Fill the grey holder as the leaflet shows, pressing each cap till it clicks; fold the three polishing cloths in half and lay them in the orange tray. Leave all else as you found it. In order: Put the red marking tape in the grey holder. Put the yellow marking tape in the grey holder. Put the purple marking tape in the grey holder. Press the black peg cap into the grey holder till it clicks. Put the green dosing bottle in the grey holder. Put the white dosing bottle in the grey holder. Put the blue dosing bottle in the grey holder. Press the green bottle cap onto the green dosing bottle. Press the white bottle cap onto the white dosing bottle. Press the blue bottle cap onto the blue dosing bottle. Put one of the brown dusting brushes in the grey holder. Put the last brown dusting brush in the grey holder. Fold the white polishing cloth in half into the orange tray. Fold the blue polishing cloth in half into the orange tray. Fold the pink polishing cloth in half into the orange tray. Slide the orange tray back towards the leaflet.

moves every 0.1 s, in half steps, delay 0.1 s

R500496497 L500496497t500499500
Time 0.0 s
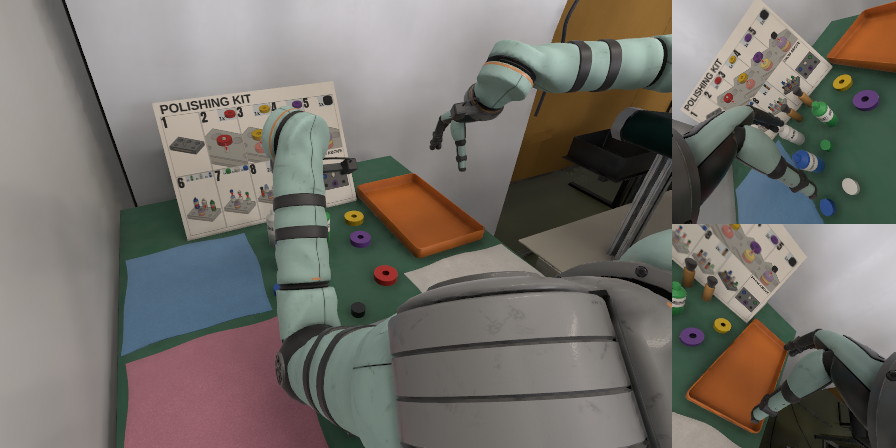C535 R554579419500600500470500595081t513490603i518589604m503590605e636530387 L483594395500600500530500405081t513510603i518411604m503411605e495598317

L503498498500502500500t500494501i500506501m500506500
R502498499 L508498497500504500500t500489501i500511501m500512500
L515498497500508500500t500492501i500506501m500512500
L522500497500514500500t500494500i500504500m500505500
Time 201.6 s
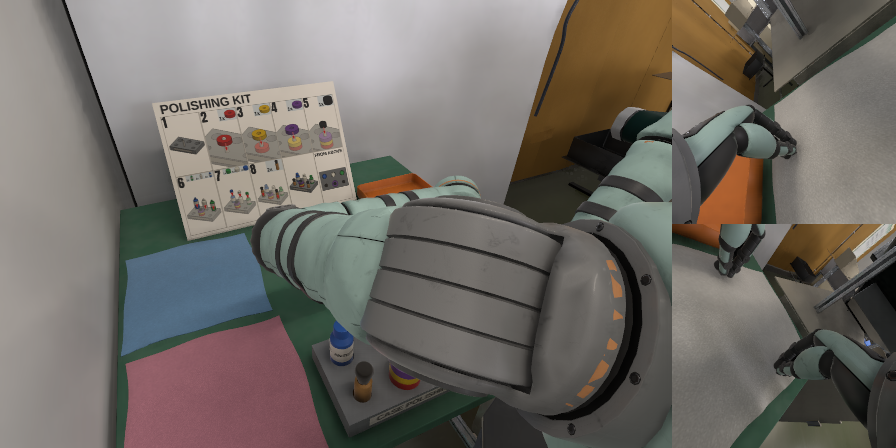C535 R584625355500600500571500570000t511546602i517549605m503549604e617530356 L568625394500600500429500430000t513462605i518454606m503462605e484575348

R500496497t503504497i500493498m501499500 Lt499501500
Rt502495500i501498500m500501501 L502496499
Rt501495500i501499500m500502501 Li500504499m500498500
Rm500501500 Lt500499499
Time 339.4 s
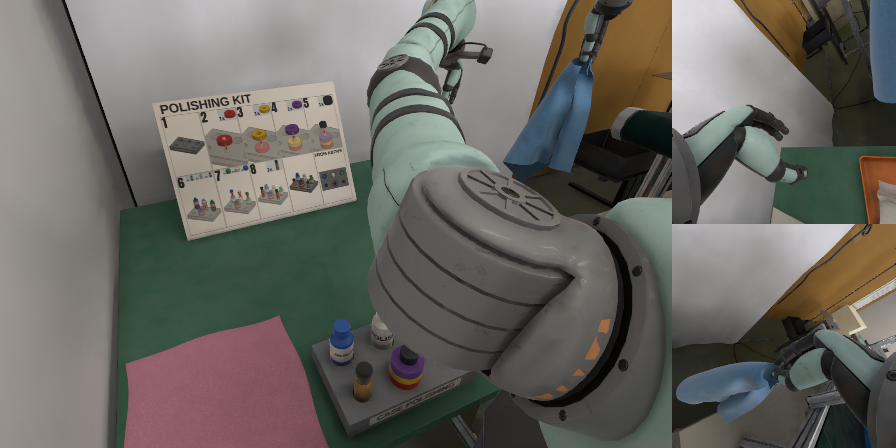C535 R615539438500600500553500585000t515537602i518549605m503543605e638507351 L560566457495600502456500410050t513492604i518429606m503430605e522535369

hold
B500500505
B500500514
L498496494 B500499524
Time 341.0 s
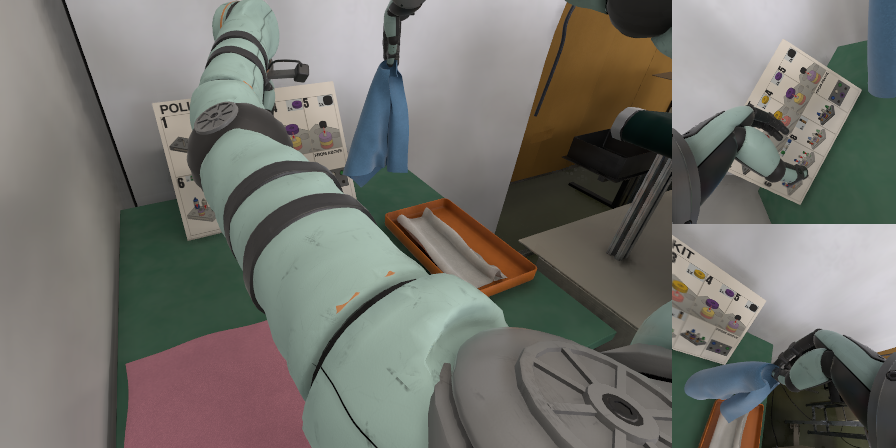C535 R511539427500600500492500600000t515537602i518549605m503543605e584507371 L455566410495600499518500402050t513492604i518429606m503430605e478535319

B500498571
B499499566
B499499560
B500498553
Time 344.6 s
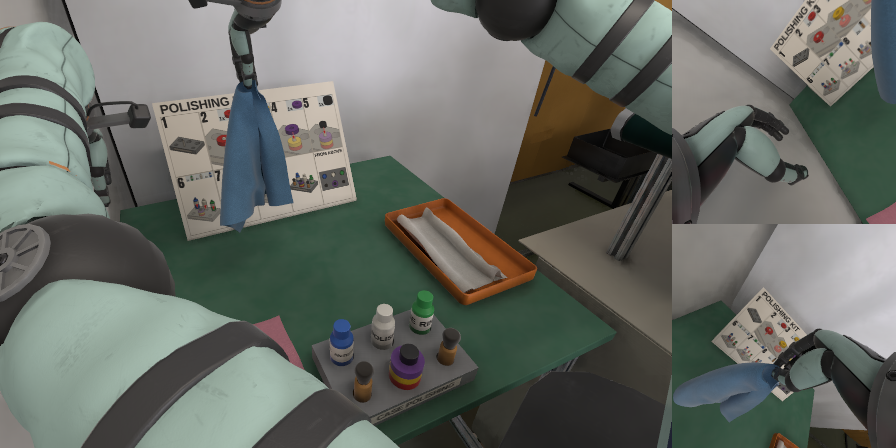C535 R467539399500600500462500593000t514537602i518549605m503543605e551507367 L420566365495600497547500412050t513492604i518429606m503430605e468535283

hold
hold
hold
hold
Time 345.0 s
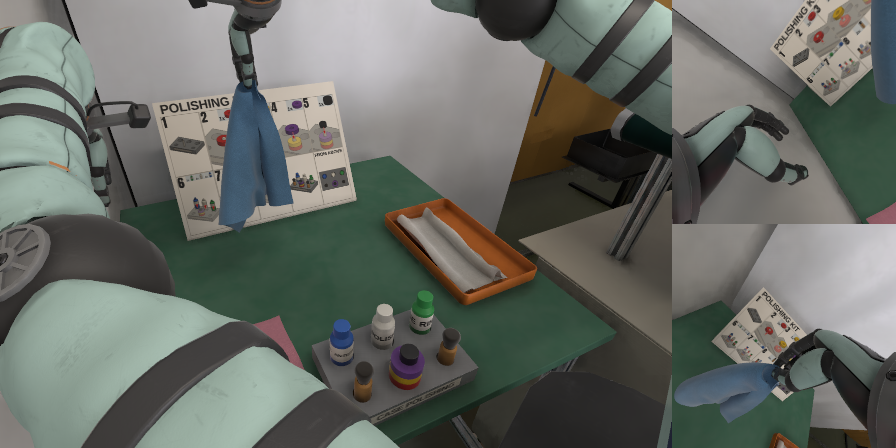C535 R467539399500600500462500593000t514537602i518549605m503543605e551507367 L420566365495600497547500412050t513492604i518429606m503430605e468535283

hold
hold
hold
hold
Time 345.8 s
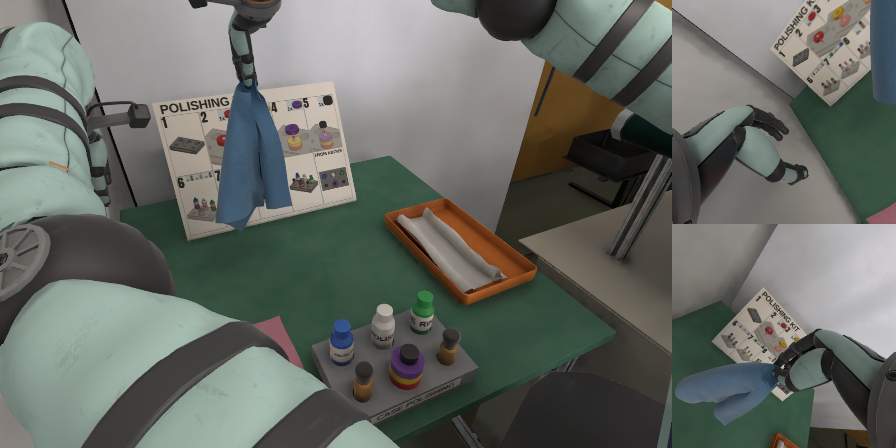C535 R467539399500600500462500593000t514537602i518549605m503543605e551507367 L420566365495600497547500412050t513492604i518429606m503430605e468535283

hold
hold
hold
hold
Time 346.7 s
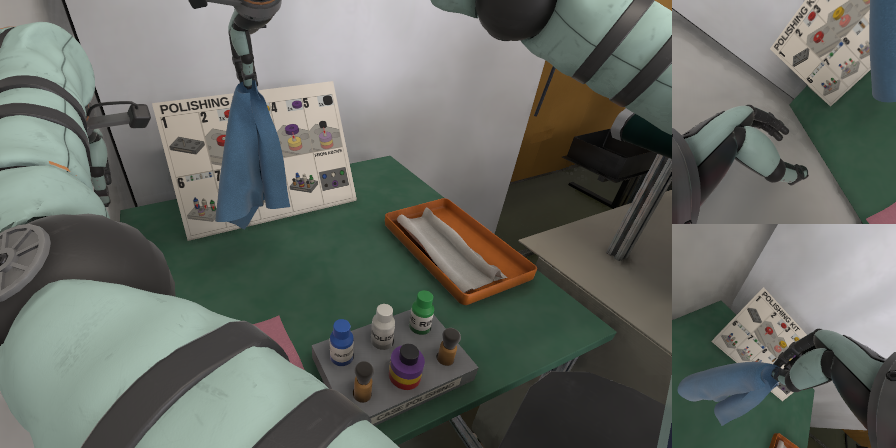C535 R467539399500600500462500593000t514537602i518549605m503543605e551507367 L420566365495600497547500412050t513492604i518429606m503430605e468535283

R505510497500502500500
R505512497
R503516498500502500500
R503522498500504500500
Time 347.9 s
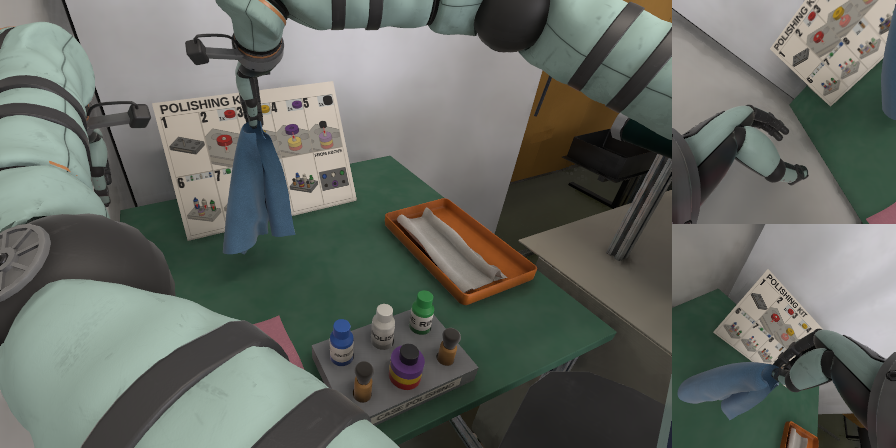C535 R469554393500600500472500596000t515537602i518549605m503543605e552510370 L420566365495600497547500412050t513492604i518429606m503430605e468535283

R513514469500508500500
R514512471500508500500
R514512471500508500500
R512514472499508498500
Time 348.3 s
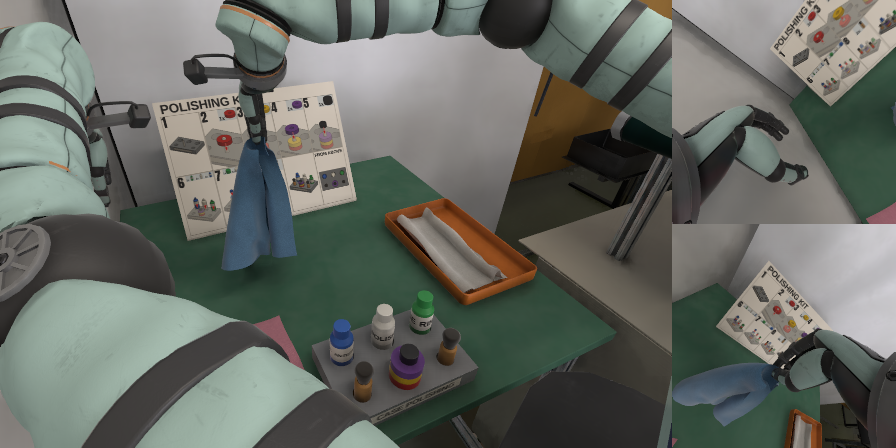C535 R471558387500600501477499597000t515537602i518549605m503543605e552509370 L420566365495600497547500412050t513492604i518429606m503430605e468535283

R512514472499506498500
R514514471500504500500
R515514472498506501500
R514514475
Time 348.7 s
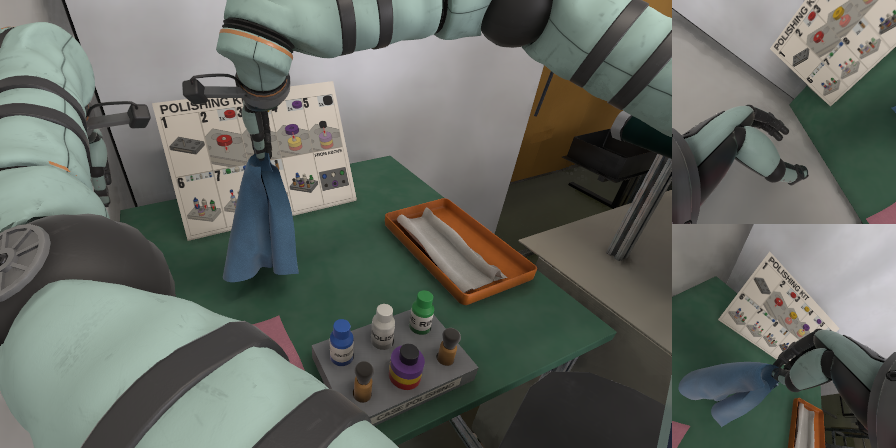C535 R473562381500600500481500598000t515537602i518549605m503543605e552509370 L420566365495600497547500412050t513492604i518429606m503430605e468535283

R513514476500504500500
R511512478500504500500
R511510480500504500500
R510508483
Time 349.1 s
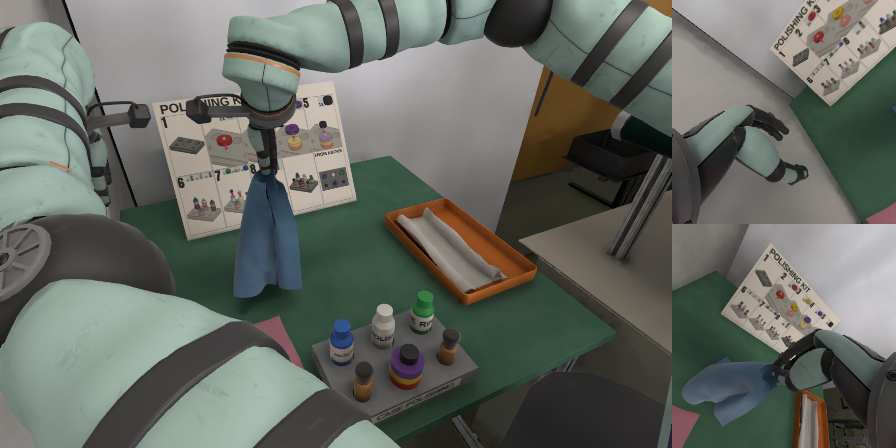C535 R475565376500600500485500599000t515537602i518549605m503543605e552509370 L420566365495600497547500412050t513492604i518429606m503430605e468535283

R510506486499502498500
R508504487499504498500
R506502491
R505500494
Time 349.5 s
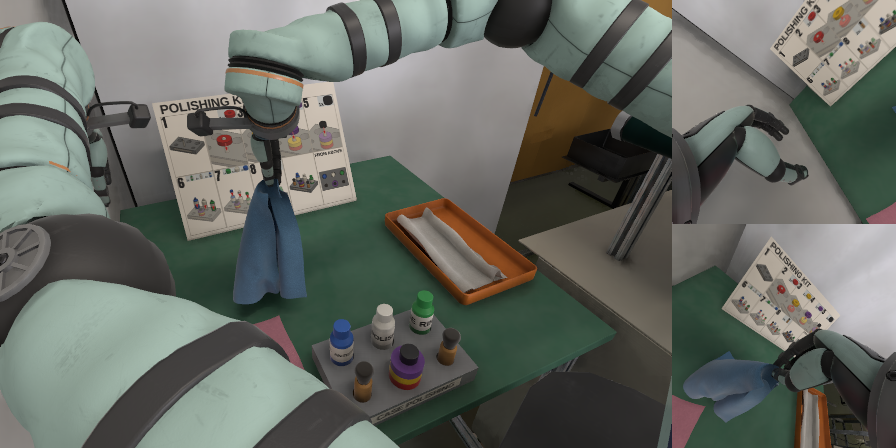C535 R477567373500600500487500599000t515537602i518549605m503543605e552509369 L420566365495600497547500412050t513492604i518429606m503430605e468535283

R504500495
R503498498
hold
hold
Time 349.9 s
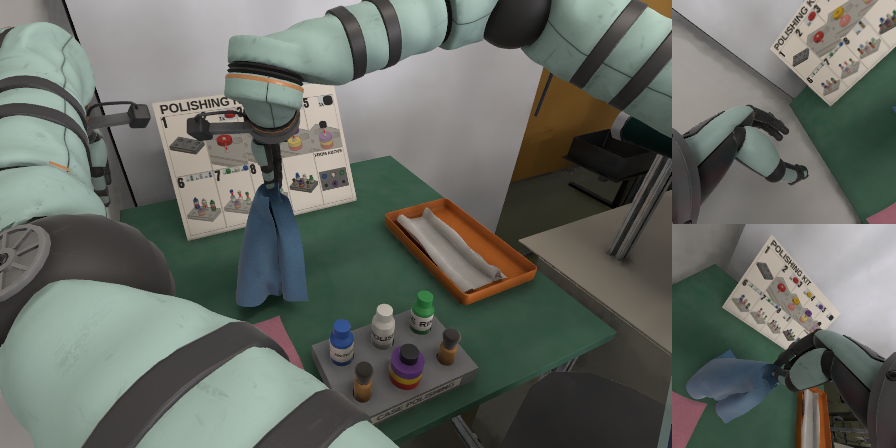C535 R477568372501600500487500599000t515537602i518549605m503543605e552509369 L420566365495600497547500412050t513492604i518429606m503430605e468535283

hold
hold
R502496499
R500496500
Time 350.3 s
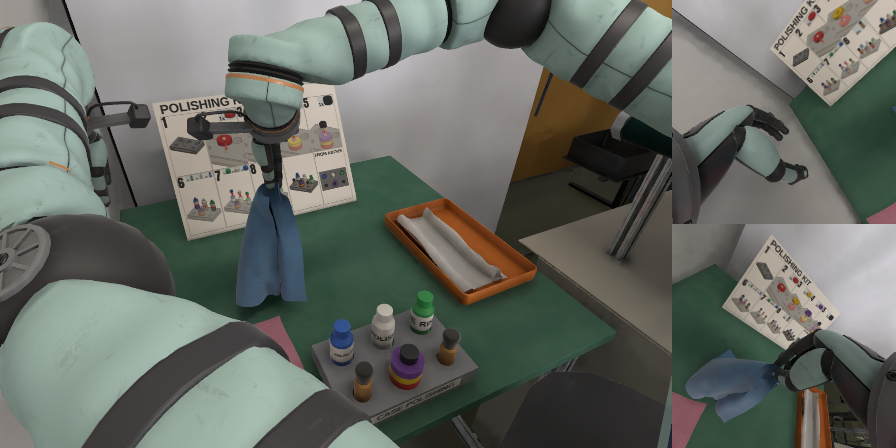C535 R477568372501600500487500599000t515537602i518549605m503543605e552509369 L420566365495600497547500412050t513492604i518429606m503430605e468535283

hold
hold
hold
hold
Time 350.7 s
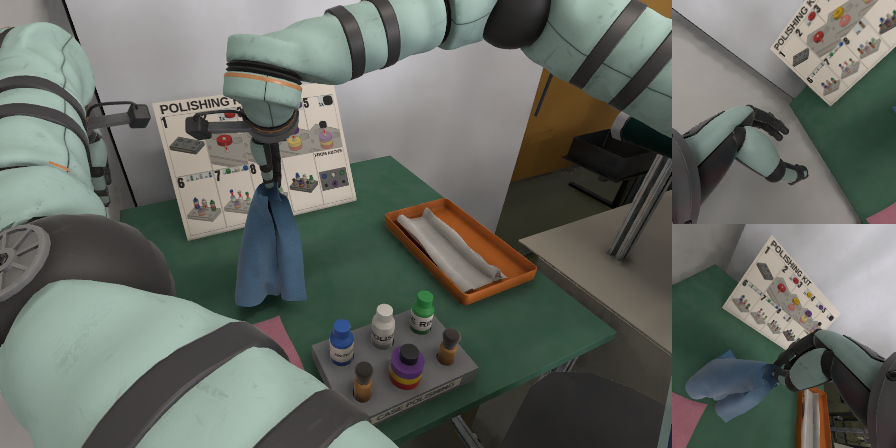C535 R477568372501600500487500599000t515537602i518549605m503543605e551509369 L420566365495600497547500412050t513492604i518429606m503430605e468535283

R504498499
R506502501
R510504503
R512506506
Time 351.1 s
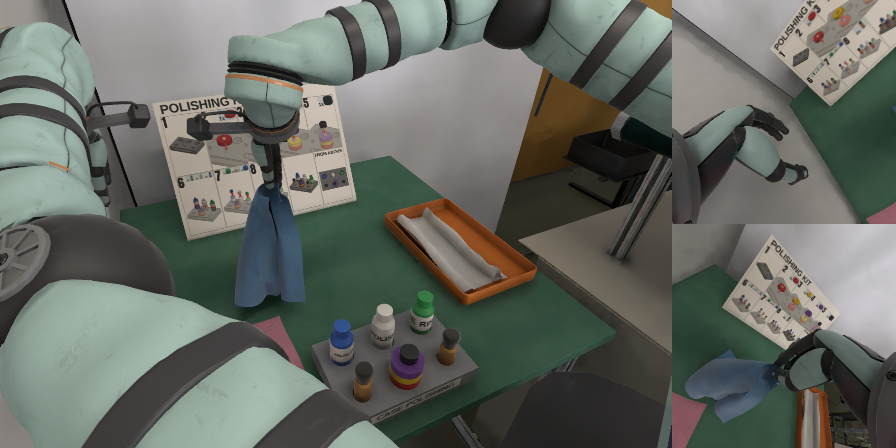C535 R477568373500600500487500599000t515537602i518549605m503543605e552510370 L420566365495600497547500412050t513492604i518429606m503430605e468535283

R515512507
R516516508e508518519
R521518512501500502500
R522522514
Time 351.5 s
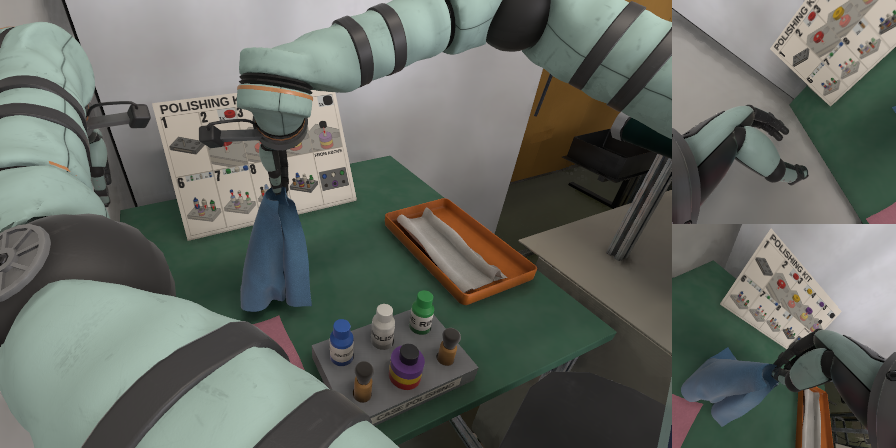C535 R480572375500600500487500599000t515537602i518549605m503543605e554512374 L420566365495600497547500412050t513492604i518429606m503430605e468534283

R525524514
R526524513
R526524516
R526524516
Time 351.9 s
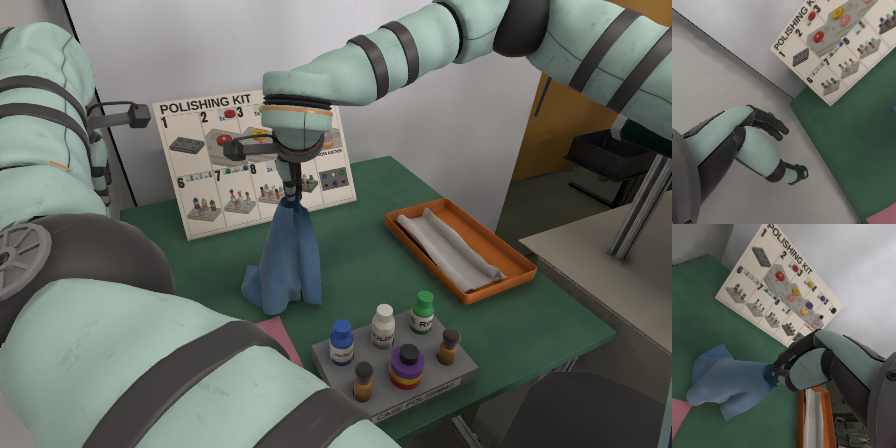C535 R486579379500600501487499599000t515537602i518549605m503543605e558514378 L420566365495600497547500412050t513492604i518429606m503430605e468534283

R528522515
R529524514500498500500
R529524514
R529522514
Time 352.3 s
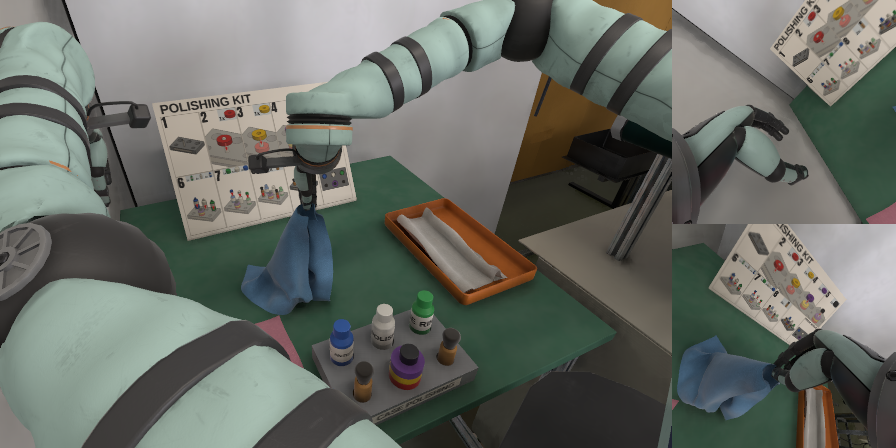C535 R491584382499600501486499599000t515537602i518549605m503543605e562516383 L420566365495600497547500412050t513492604i518429606m503430605e468534283

R528524515499498498500
R526522513
R528522512500498500500
R528524512
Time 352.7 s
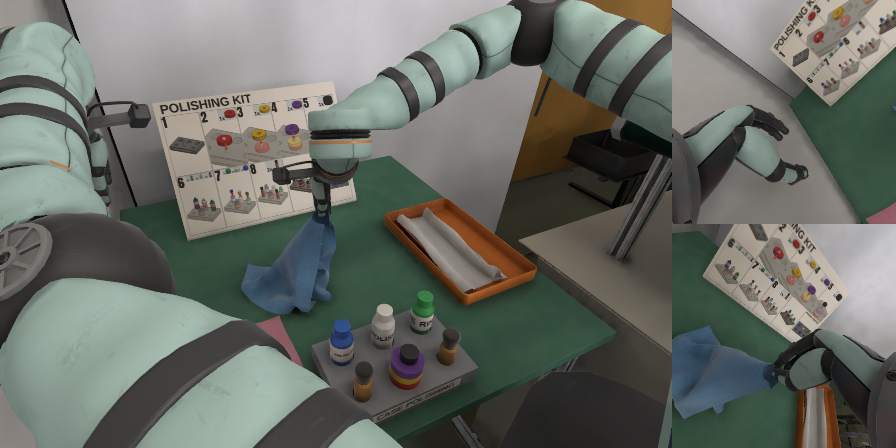C535 R497590386500600500485500599000t515537602i518549605m503543605e567519387 L420566365495600497547500412050t513492604i518429606m503430605e469534283

R526526513500498500500
R526526513
R524526510500498500500
R524526510
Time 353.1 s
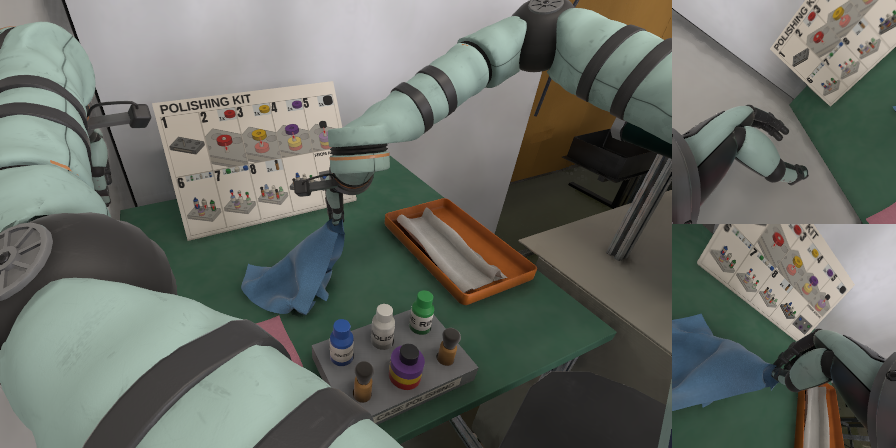C535 R502597389500600500483500599000t515537602i518549605m503543605e571522390 L420566365495600497547500412050t513492604i518429606m503430605e469534283

R525528507500498500500
R523528508500496500500
R523530508
R522526507500498500500
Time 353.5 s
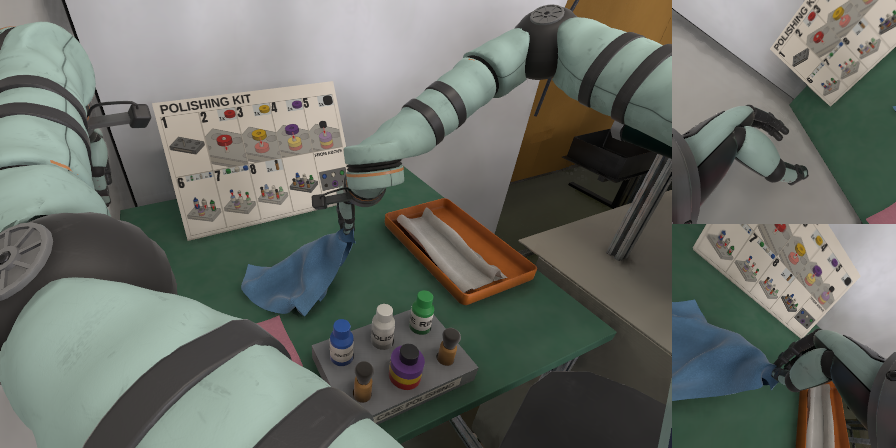C535 R507603391500600500481500598000t515537602i518549605m503543605e574525392 L420566365495600497547500412050t513492604i518429606m503430605e469534283

R519524506500498500500
R516520506
R515518504500498500500
R514514502e510520508
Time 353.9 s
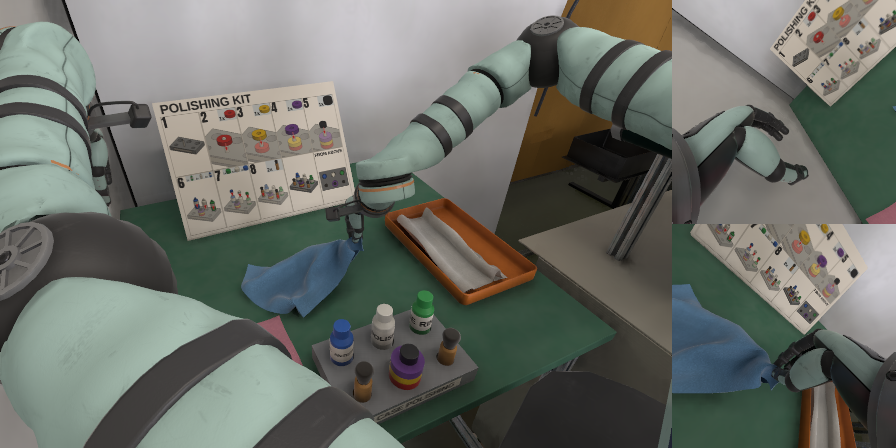C535 R511609392500600500480500598000t515537602i518549605m503543605e576528394 L420566365495600497547500412050t513492604i518429606m503430605e469534283

R510510500
R508508501
R506504501501498502500
R504502499
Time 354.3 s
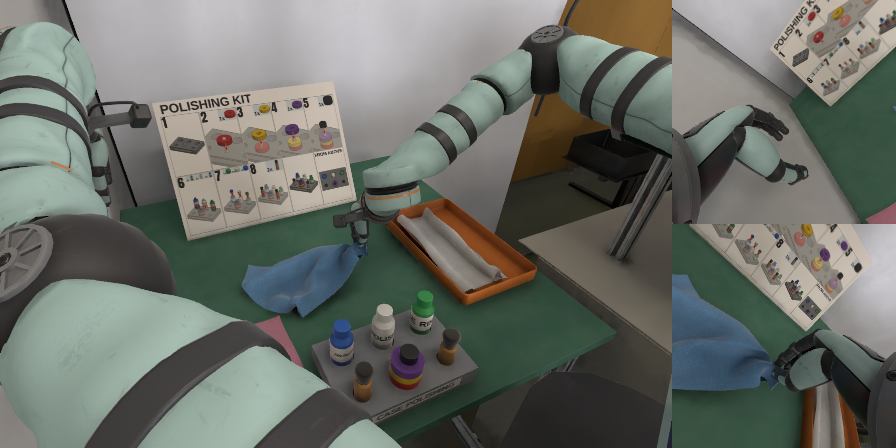C535 R513612393500600500479500598000t515537602i518549605m503543605e578530395 L420566365495600497547500412050t513492604i518429606m503430605e468535283

R503498498500500500500
hold
hold
R502498499
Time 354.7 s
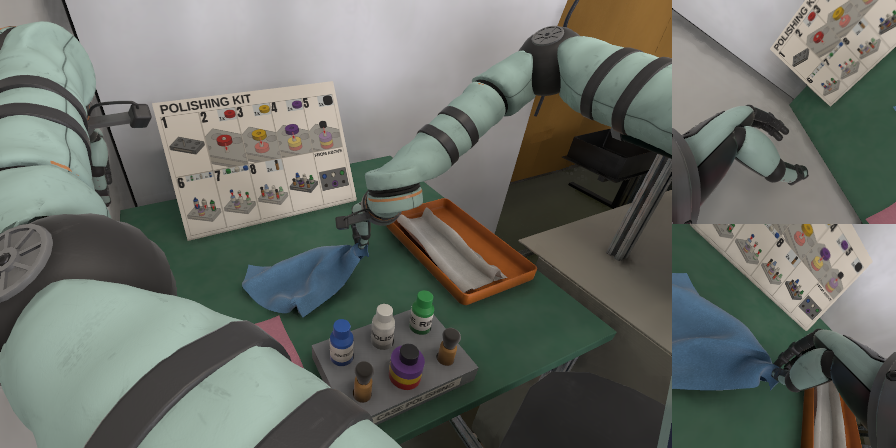C535 R513612393499600500479500598000t514537602i518549605m503543605e578530395 L420566365495600497547500412050t513492604i518429606m503430605e468535283

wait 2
R503496500 L509500496t500498500m500501500
R504498502 L518504497t500493500i500504500m500502500
R505500504500498500500 L526508499502498499500t500498500i500502500
R505502507 L536514499t500495500i500503500m500502500
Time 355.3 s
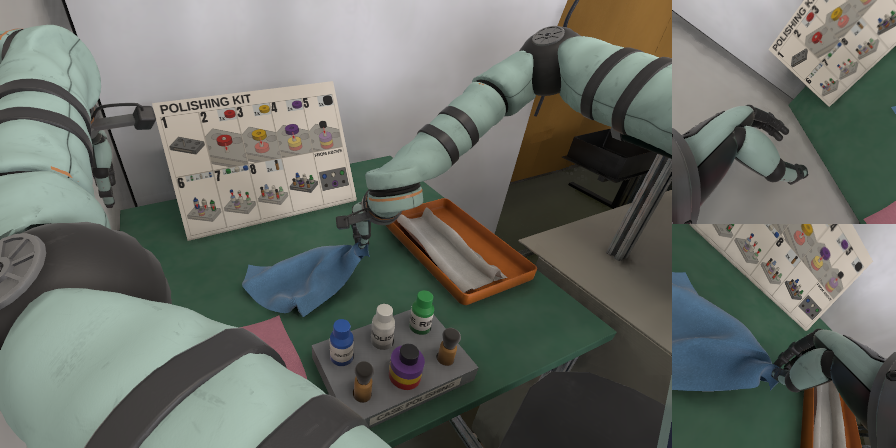C535 R513612394500600500478500598000t514537602i518549605m503543605e579531395 L423567366495600498548500412044t513488604i518432606m503431605e467537280

R507506510500496500500 L550520502500496497500t500501500i500501500
R509508513 L559526505500496497500
R510508515500496500500 L569530508500496497500
R511508516500494500500 L578534506502494496500
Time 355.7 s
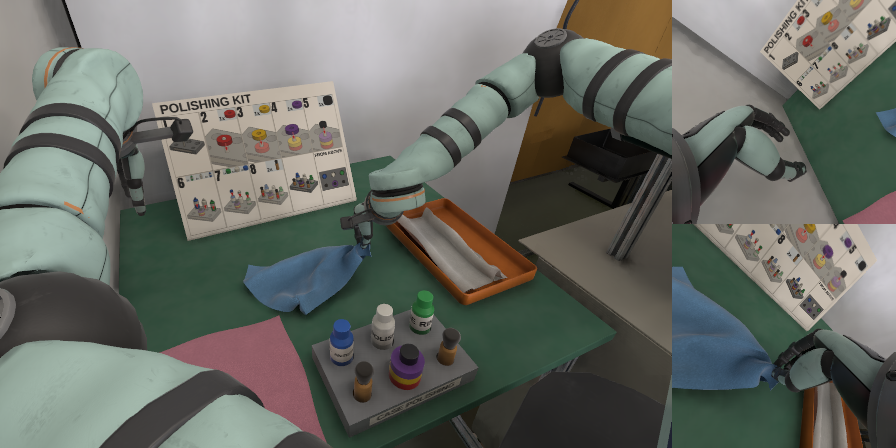C535 R515614396500600500476500597000t514537602i518549605m503543605e581532396 L433572367496600498550500413044t513488604i518433606m504432605e464542276

R513508518500494500500 L581536507502494496500
R513508518500494500500 L579538508502496496500
R511508516500496500500 L579540508502496496500
R510506515500496500500 L576544508502494496500
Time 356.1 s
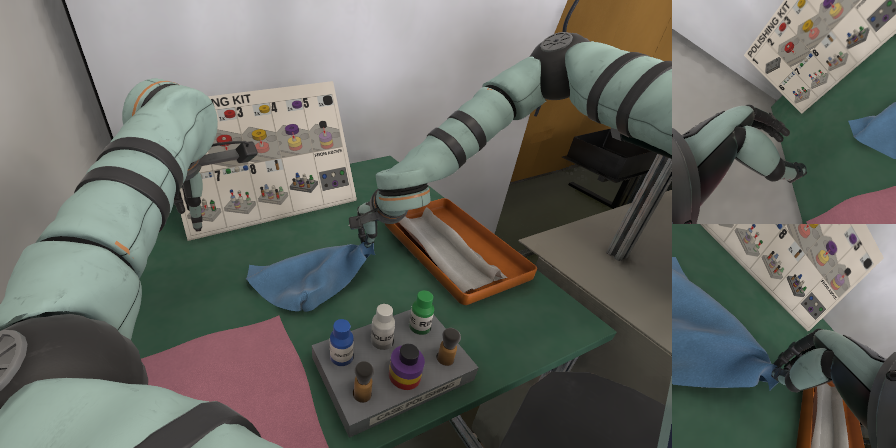C535 R517617401500600500472500596000t514537602i518549605m503543605e585533398 L451581369498600500554501416044t513489604i518433606m504432605e464548276

R509506513500496500500 L571550507500494497500
R507504510500496500500 L567554504499494498500
R506502508503496500500 L564554504500494500500
R505500507503496500500 L559554505500494500500
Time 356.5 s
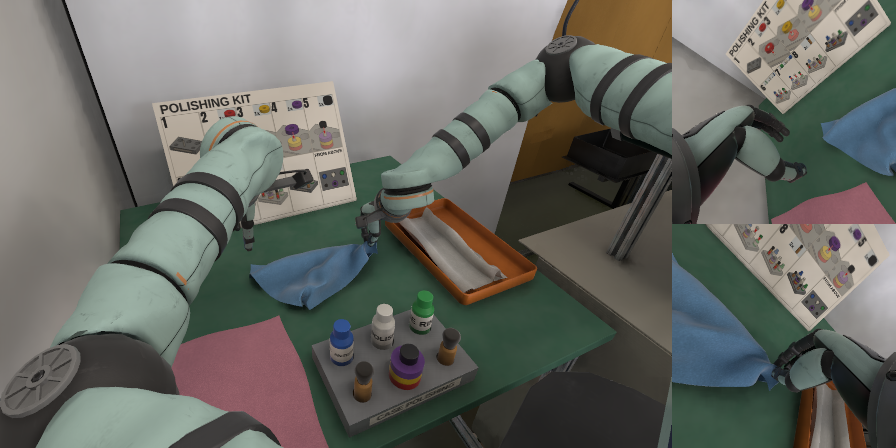C535 R518619404500600500469500595000t514537602i518549605m503543605e587534398 L466593371500600500558500418044t513489604i518433606m504432605e468555279

R503500505 L552548505500494500500e520522518
R503500505500498500500 L547542501500494500500
R505500504500498500500 L540536501500496500500
R504498502500498500500 L533530501500496500500
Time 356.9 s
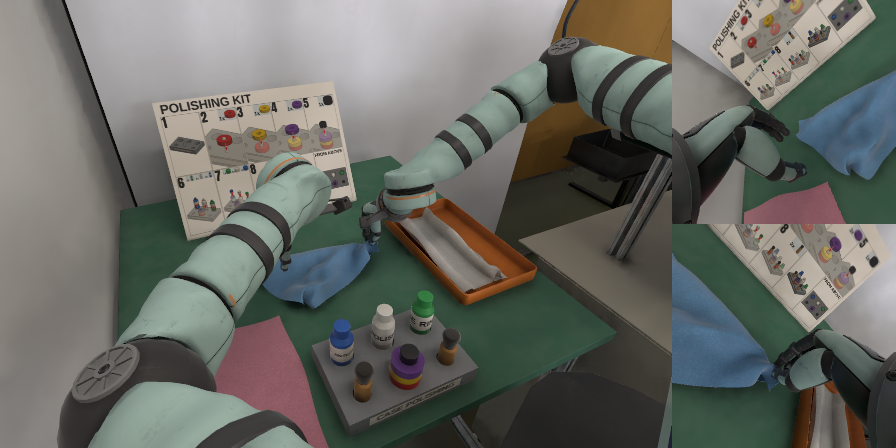C535 R519620405500600500467500594000t514537602i518549605m503543605e589535399 L477604373499600500562500421044t513489604i518433606m504432605e472560282

R501498502 L527524500
R501498502 L522518499502498499500
R503498500500498500500 L515510497
L510504498
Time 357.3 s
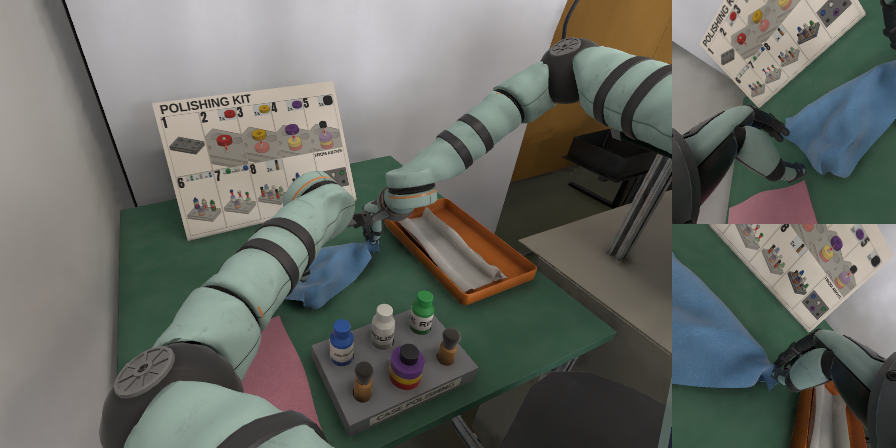C535 R520620406500600500465500594000t514537602i518549605m503543605e589535399 L483610373500600500563500423044t513489604i518433606m504432605e474563283

hold
L500498497
hold
hold
hold
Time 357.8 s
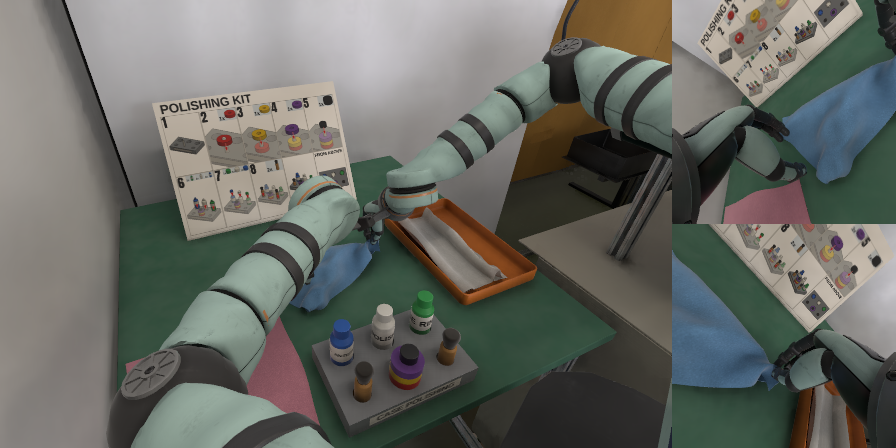C535 R520620406500600500465500594000t514537602i518549605m503543605e589535399 L484611373500600500563500422044t513489604i518433606m504432605e474564284

hold
L499496498
R499496496 L496496498
hold
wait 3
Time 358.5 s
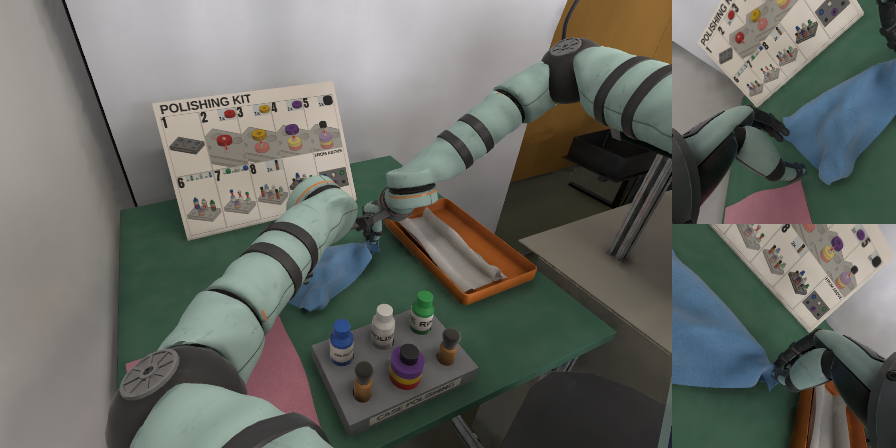C535 R520620406500600500465500594000t514537602i518549605m503543605e589535399 L483611373500600500563500422044t513489604i518433606m504432605e474564283

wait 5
L503502498
L506508501500502500500
L510514503499504498500
L512520506499506498500
L512522506500506500500
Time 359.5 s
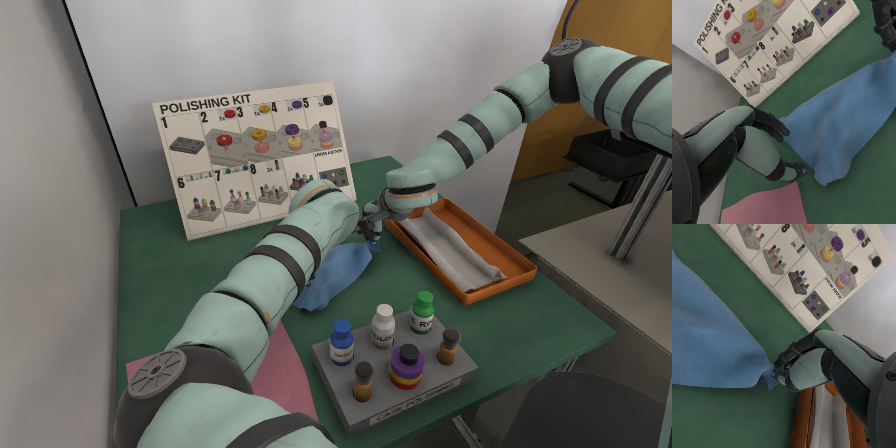C535 R520620406500600500465500594000t514537602i518549605m503543605e589535399 L485614374500600500561499421044t513489604i518433606m504432605e476565285

L511518505501506502500
L508512501
L504506499500502500500
hold
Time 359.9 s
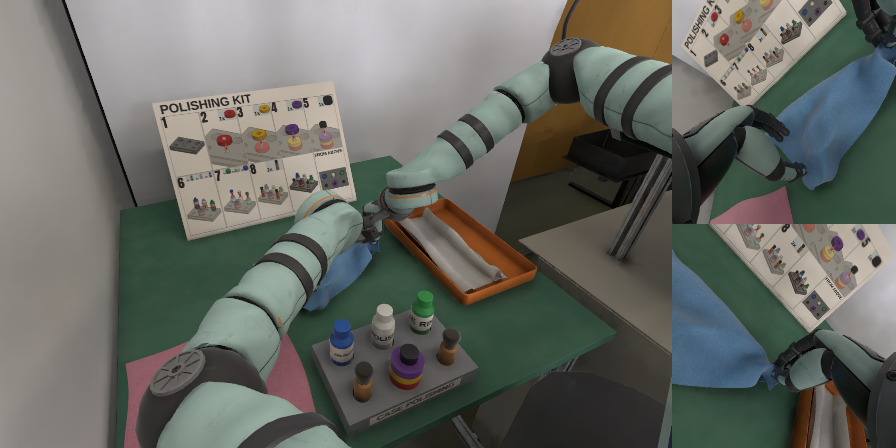C535 R520620406500600500465500594000t514537602i518549605m503543605e589535399 L487618376500600499558500419044t513489604i518433606m504432605e478567286

hold
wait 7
L500502497
L500508497
L502518496500498500500
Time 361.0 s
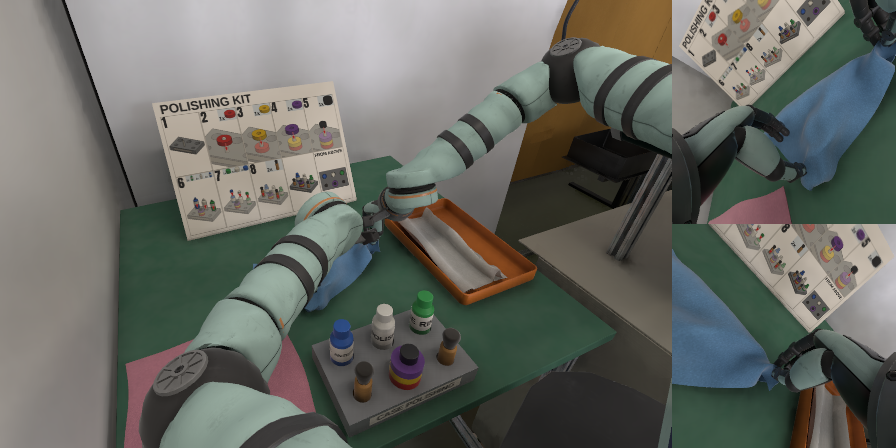C535 R520620406500600500465500594000t514537602i518549605m503543605e589535399 L486619376500600499558500419044t513489604i518433606m504432605e478568286

L502528496
L502538496503498500500
L501540494503496500500
L499524496
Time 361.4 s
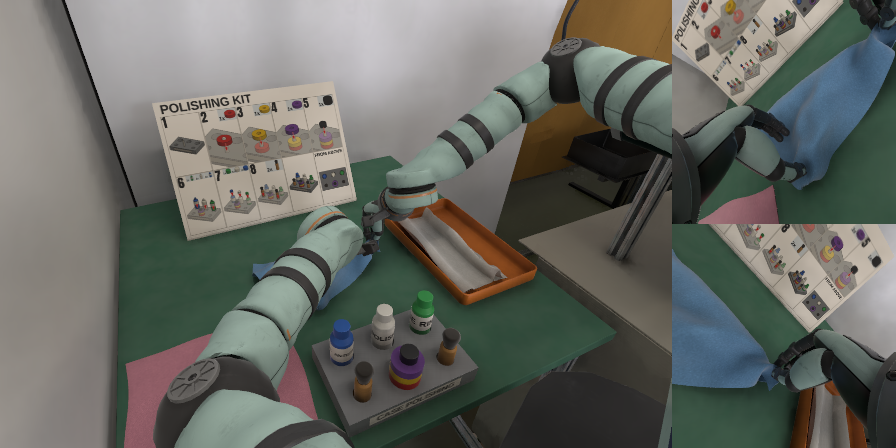C535 R520620406500600500465500594000t514537602i518549605m503543605e589535399 L487627376500600500560500420043t512488604i518433606m504432605e480572285

L502508496
hold
Lt502501501
L500504497t502502501
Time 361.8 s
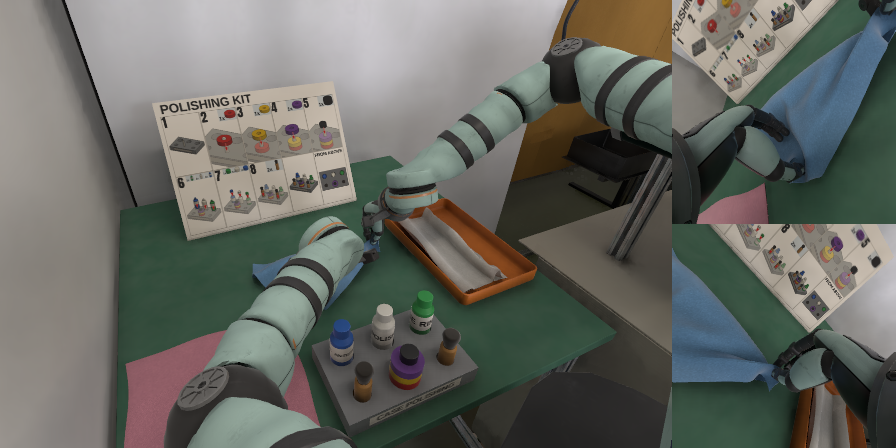C535 R520620406500600500465500594000t514537602i518549605m503543605e589535399 L487628376500600500560500420043t511488604i518433606m503432605e481572285

Lt503502501
hold
Lm500501500
Lt503503500
Lt504503500
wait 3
Lt503500501i500503500m500503500
Lt502496500i500505500m500505500
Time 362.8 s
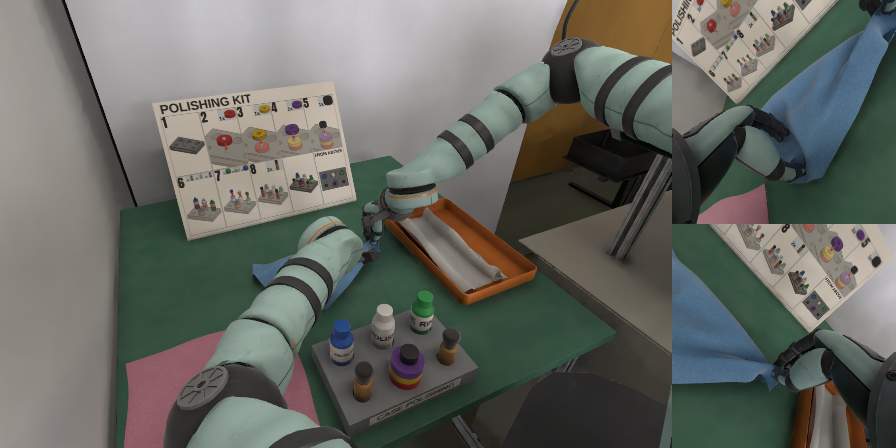C535 R520620406500600500465500594000t514537602i518549605m503543605e589535399 L487628376500600500560500420042t512488605i518434606m503433605e481572285

Lt501496500i500505500m500505500
Lt501495500i500506500m500505500
Li500506500m500505500
Li500506500m500506500
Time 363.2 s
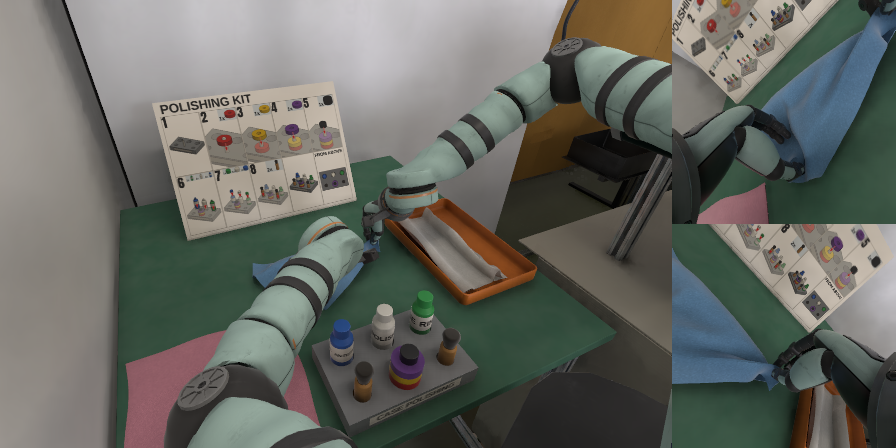C535 R520620406500600500465500594000t514537602i518549605m503543605e589535399 L487628376500600500560500420035t511487605i518441606m503437606e481572285

R499498498 Lt502495500i500507500m500506500
Lt502494500i500507500m500506500
Li500507500m500501500
Lt502499500i500507500m500501499
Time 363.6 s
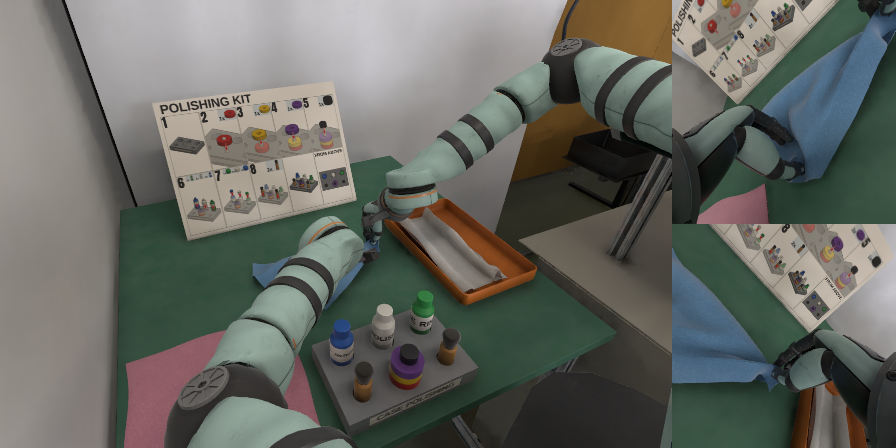C535 R520620406500600500465500594000t514537602i518549605m503543605e589535399 L487628376500600500560501420030t511486605i518449606m503439606e481572285

Li500507499
Li500508499
Lt501495500i500505499m500501500
Lt502486498i499509496m500504499
Lt502478496i499514494m500507499
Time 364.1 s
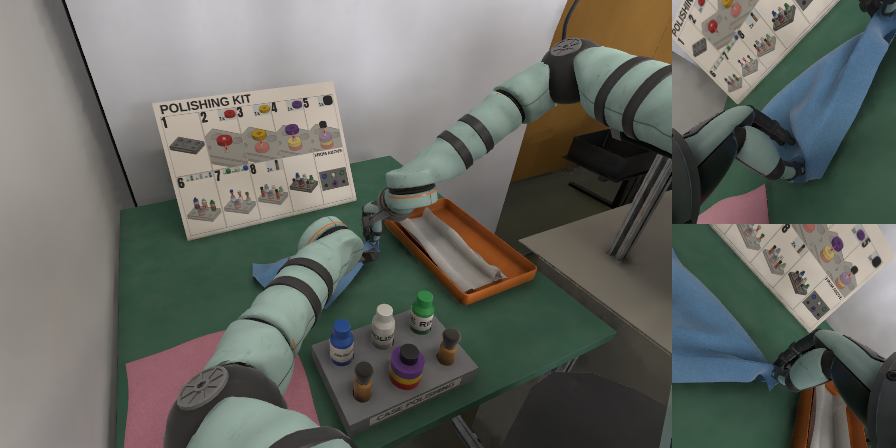C535 R520620406500600500465500594000t514537602i518549605m503543605e589535399 L487628376500600500560500420026t511486605i518454606m503441605e481572285

Lt503476494i499514494m500507498
Lt503480494m500506498
Lt502486496i499507498m500505499
Lt502486496
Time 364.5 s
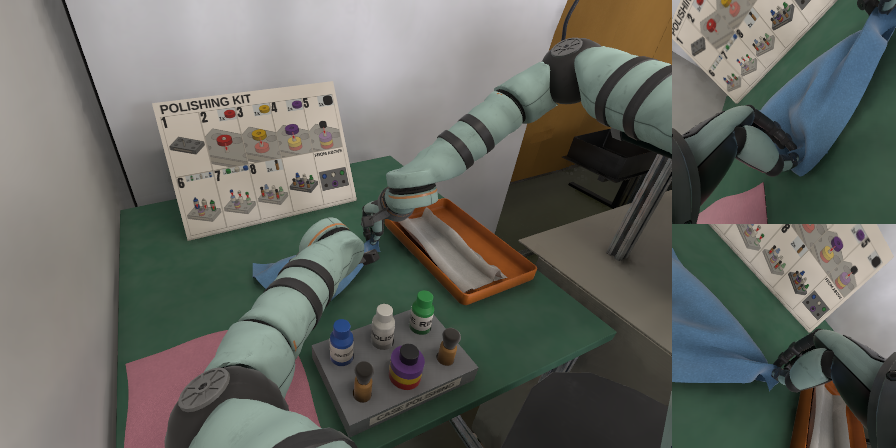C535 R520620406500600500465500594000t514537602i518549605m503543605e589535399 L487628376500600500560500420006t512474603i517463602m503448603e481572285

Lt502485495i499509497m500503500
Lt503484495i500510496m500503500
Lt503483495m500504500
Lt503482494i499511494
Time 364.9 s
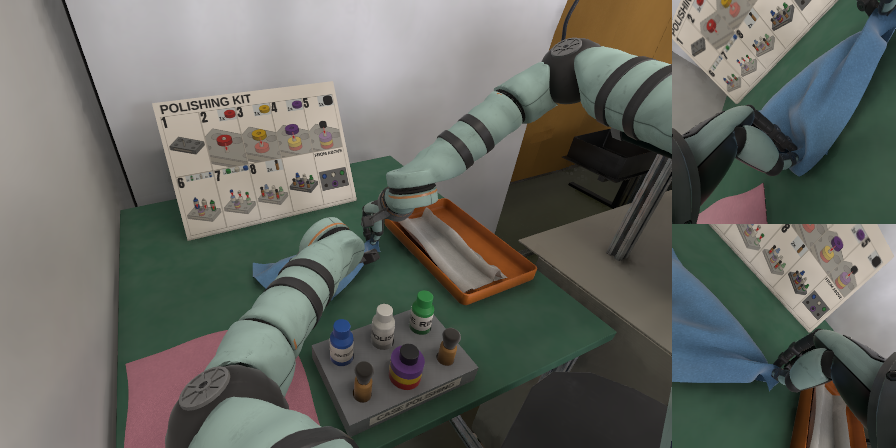C535 R520620406500600500465500594000t514537602i518549605m503543605e589535399 L487628376500600500560500420003t512473603i517464603m503452603e481572285

Lt503481494m500503499
Lm500503499
hold
hold
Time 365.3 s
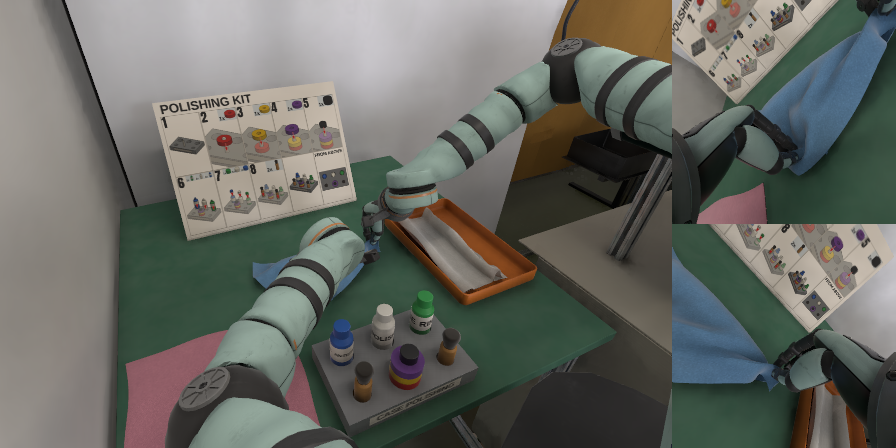C535 R520620406500600500465500594000t514537602i518549605m503543605e589535399 L487628376500600500560500420000t512472604i517463604m503455602e481572285

Lt503481493
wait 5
R500496500 L497500500
R500494500 L497496500
R502490499 L496490501
R502486499500498500500 L496482501500502500500
